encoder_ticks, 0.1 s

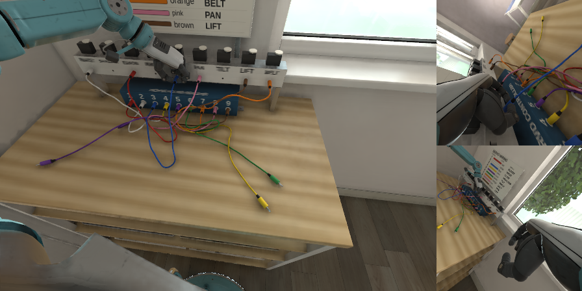R joints 82 96 -45 126 116 -55 -5, 432 -303 255, 16 23 -96, 76 59 27, 10, tips 17 29 106, 18 65 107, 6 44 74. L joints 115 59 -108 77 128 -57 -74, 606 343 108, 22 6 -97, -27 96 0, 0, tips 19 -36 106, 19 -56 108, 6 -45 63. Torso joints 201. Base. Camera 183 28 446, 56 23 -79, 38 -92 0
2977,3142,1533,3481,3364,1417,1985,10,17,29,106,18,65,107,6,44,74,3355,2723,819,2921,3503,1403,1210,0,19,-36,106,19,-56,108,6,-45,63,201,0,0,2048

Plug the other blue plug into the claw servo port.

2977,3141,1534,3481,3363,1417,1987,11,17,29,106,18,65,107,6,44,73,3355,2728,824,2923,3495,1415,1200,0,22,-53,96,24,-37,93,6,-45,63,202,0,0,2048
